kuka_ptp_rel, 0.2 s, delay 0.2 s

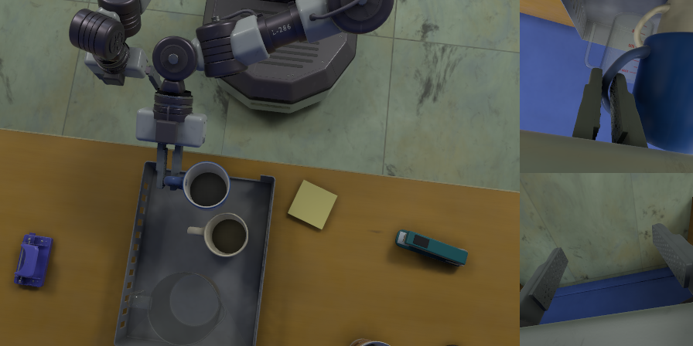R joints 10 3 12 102 3 -113 -16, 442 -304 705, 0 0 -100, 0 100 0, 104. L joints 63 -8 -92 64 9 -72 84, 695 -150 885, 91 0 -41, 0 100 0, 12. Torso joints 690. Camera 782 22 1695, -17 -2 -99, -12 99 0

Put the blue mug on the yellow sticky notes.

R: PTP_REL {A1 0.02, A2 -0.03, A3 0.21, A4 -0.05, A5 0.02, A6 0.03, A7 -0.21}
L: PTP_REL {A1 -1.22, A2 10.30, A3 2.83, A4 10.99, A5 -3.58, A6 5.98, A7 -2.48}
L: GRIP(0.4)
